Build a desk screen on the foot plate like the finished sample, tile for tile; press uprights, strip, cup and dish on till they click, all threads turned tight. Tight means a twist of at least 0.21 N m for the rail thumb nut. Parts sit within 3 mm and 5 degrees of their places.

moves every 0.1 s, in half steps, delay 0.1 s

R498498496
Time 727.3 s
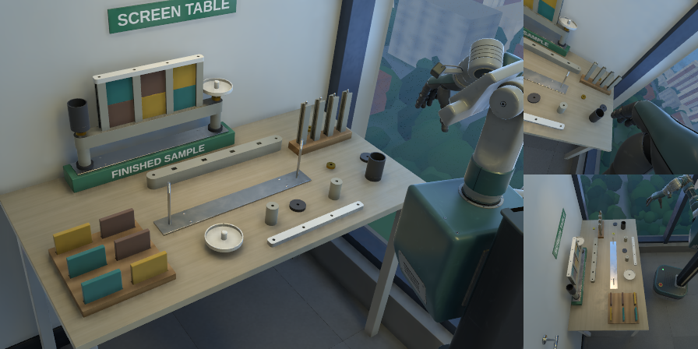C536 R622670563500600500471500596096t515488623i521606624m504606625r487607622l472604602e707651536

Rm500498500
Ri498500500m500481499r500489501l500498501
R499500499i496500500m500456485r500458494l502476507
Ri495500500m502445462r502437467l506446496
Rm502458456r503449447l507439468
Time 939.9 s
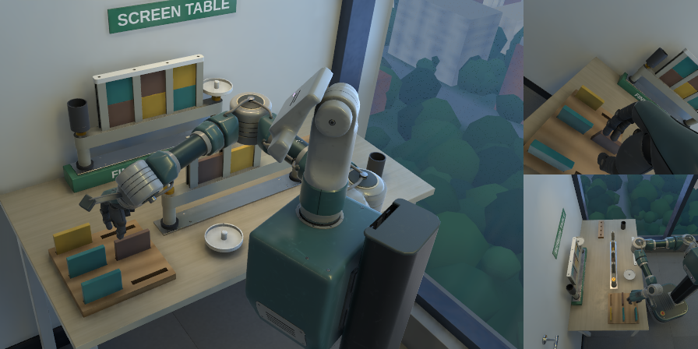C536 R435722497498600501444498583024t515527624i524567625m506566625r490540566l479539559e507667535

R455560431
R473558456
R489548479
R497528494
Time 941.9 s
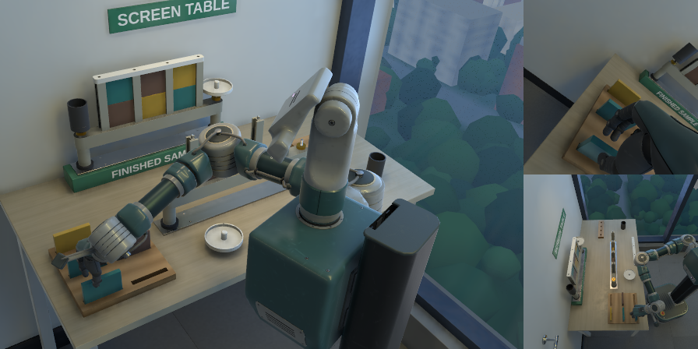C536 R425744484498600503443496582024t515527624i524567625m506566625r490540566l479539559e495680521

R501510499t500504500i500495500m500496500
R500504497t500504500i500495500m500496500
R500502497t500504500i500495500m500496500
R501502499t500504500i500494500m500496500
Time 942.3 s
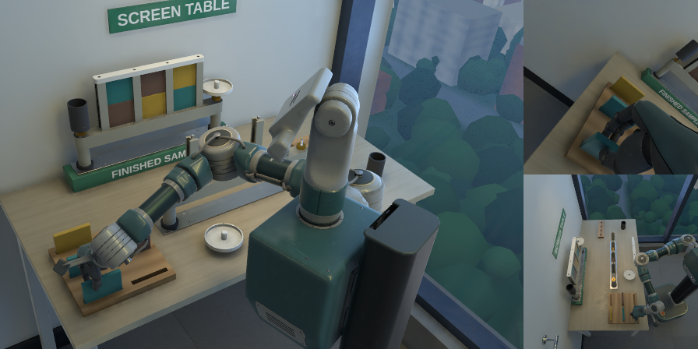C536 R425748484498600503443496582012t515533624i524560626m506561625r490540566l479539559e495681521

R501502499t500499500i500499500m500496501
Rt500504499i499497499m500499500
Rt501511496i499495497m500498498r500500498l500501499
Rt502518494i498492497m499495497r500500497l501500497
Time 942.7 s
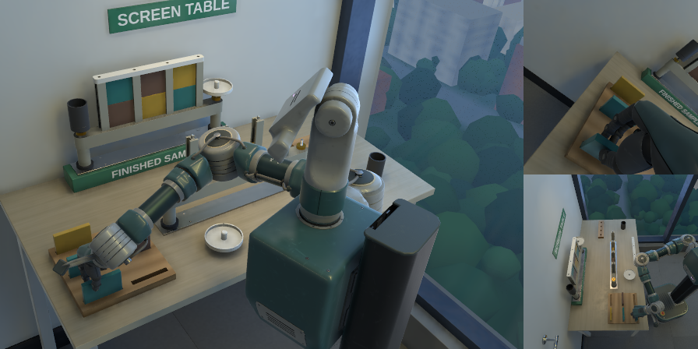C536 R425748484498600503443496582010t515533625i524558626m506558626r490540566l479539559e495681521

R501498499t502518494i498491497m499493497
R501476499r500500497l501500497e503494506
R504452501m500493496r500500497e503482508
R516434518l500500498e517470526
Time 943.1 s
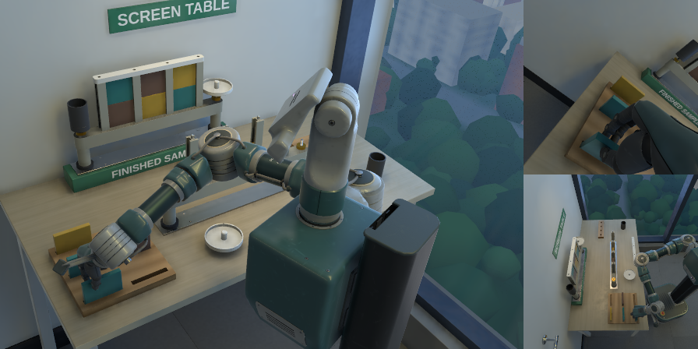C536 R425747484498600503443496582007t515536624i524558626m506558625r491540563l479539556e495681521

R533428538r500500497l500500498e535460548
R551436560
R561444572499500501500r500501497l500501498
R564446578
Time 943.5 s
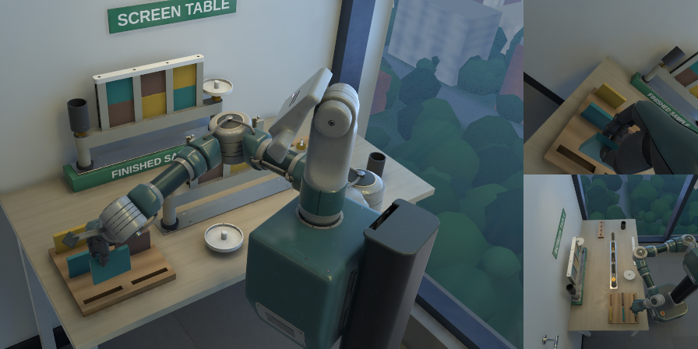C536 R431733491497600503443496582007t515536624i524557626m506558624r491540559l479539553e501674530

R564448578
R564448575500500500500t501516494m499493497r499501499l500501499
R564448575
R563448577
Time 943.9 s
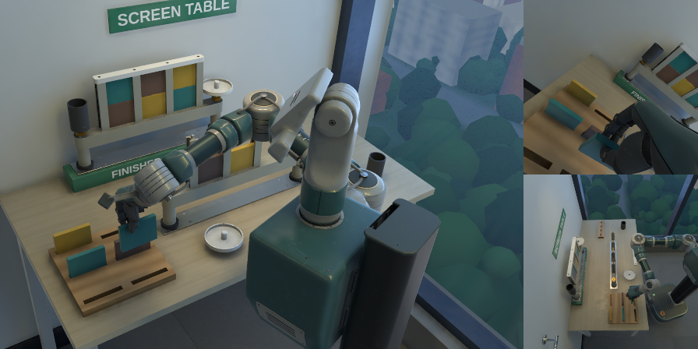C536 R445722508496600502443496582007t515536624i524557626m506558624r491541557l479540552e519666544

R563448577500500500500r500501499l500501499
R564448575
R564448575
R563448577500500500500
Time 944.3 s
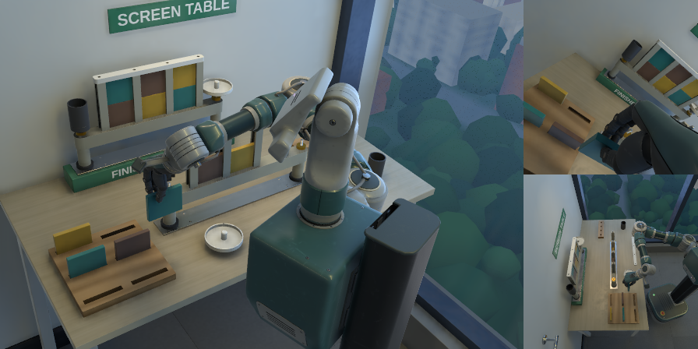C536 R458711524496600502443496582007t515536624i524557626m506558625r490542556l478542551e541661553

R563448577
R563446577
R564446575501502501500
R563446577
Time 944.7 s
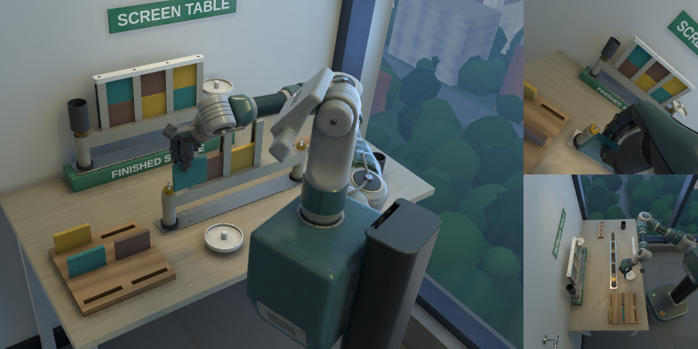C536 R472701541495600501443497582007t514536624i524557626m506558625r490542556l478542551e563659556

R564448575
R561448575499500501500
R563448577
R563446577
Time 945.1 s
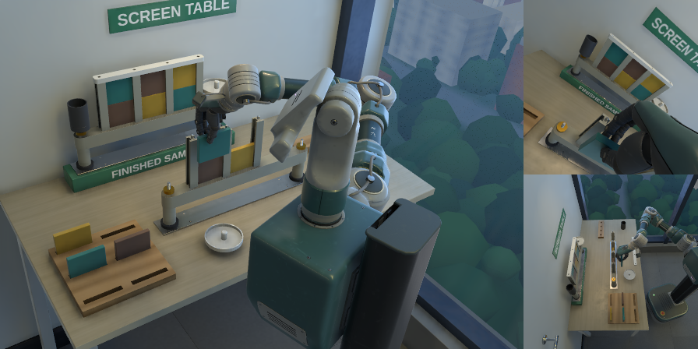C536 R484691555495600501443496582007t514536624i524557626m506558625r490542556l478542551e582660554

R564446575
R564448575
R564446575
R564446575501502501500
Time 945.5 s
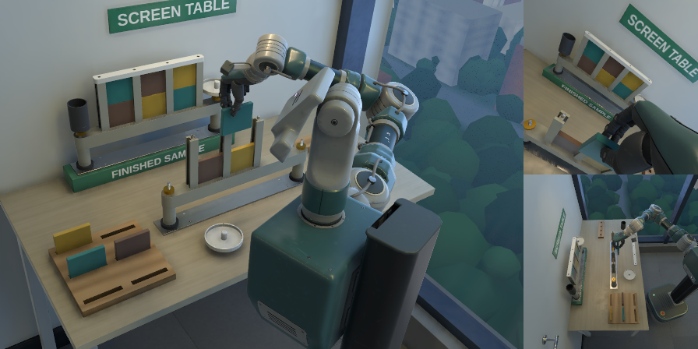C536 R497680571494600500443496582007t514536624i524557626m506558625r490542556l478542551e593661550

R563448577500502503500
R563452577e519496491
R564462575e519498491
R558500567e524508489
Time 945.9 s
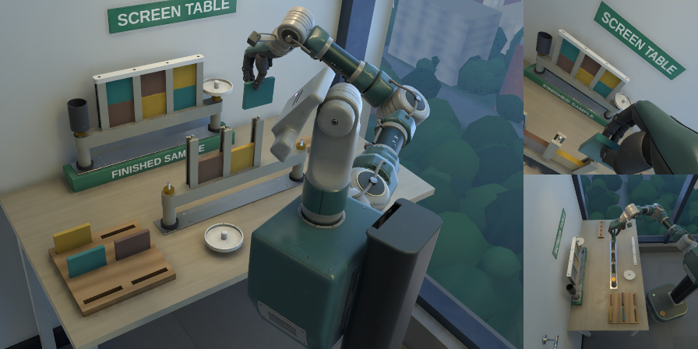C536 R513668590492600499444496582007t514536624i524557626m506558625r490542556l478542551e598662548

R548540555500500500500
R530556533
R512548511
R501528499501500501500
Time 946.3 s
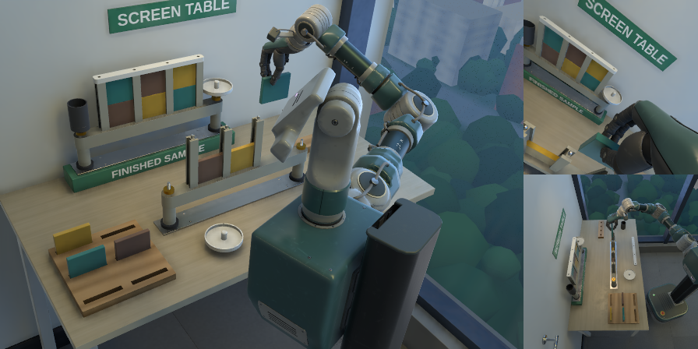C536 R523674602492600499443497582007t514536624i524557626m506558625r490542556l478542551e603664546

hold
hold
Rt502515495i498490496m500493497r500501499
hold
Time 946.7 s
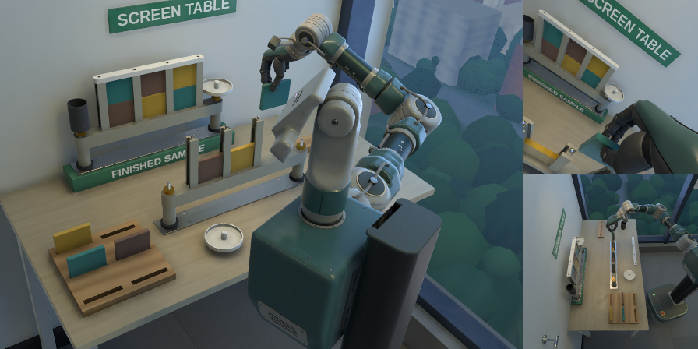C536 R523677603492600499443496582007t514536624i524557626m506558625r490542556l478542551e605665545

hold
hold
R498496496
hold
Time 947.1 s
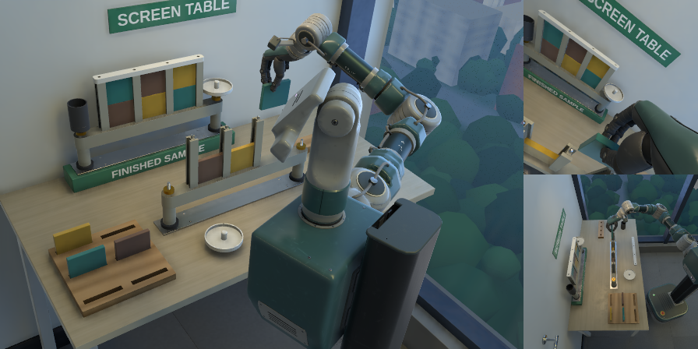C536 R523677603492600499444496582007t514536624i523557625m506558625r490543556l478542551e605665545

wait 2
R501500496
R501506493500502500500
R501510493497502500500
R501510493497504500500
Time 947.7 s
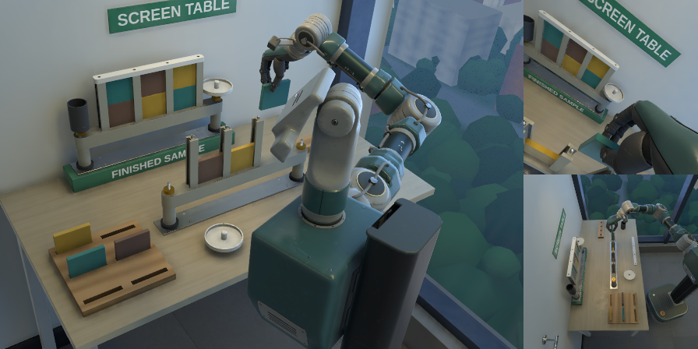C536 R523678602492600499444496583007t514536624i523557625m506558625r490543556l478542551e605665545

R503510494
R501510493500502500500
R501510493499502499500
R500508494
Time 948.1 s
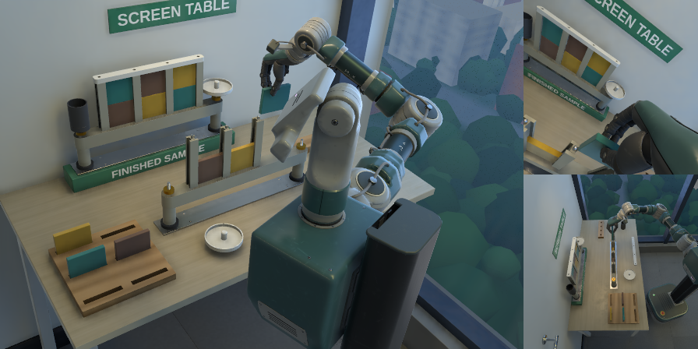C536 R523680602491600498446497584007t514536624i523557625m506558625r490543556l478542551e606666545

R498506496500502500500
R498504496
R501504496
R503506497499500501500
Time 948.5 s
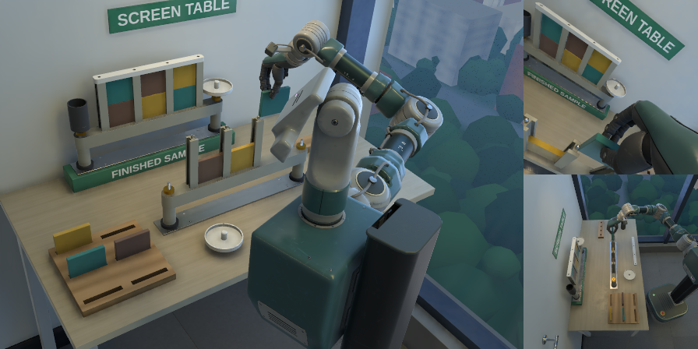C536 R522682601492600498447498585007t514536624i523557625m506558625r490543556l478542551e606666545

R504504498500500500500
R501504499503500497500
R498504496505500494500
R495508493505500494500
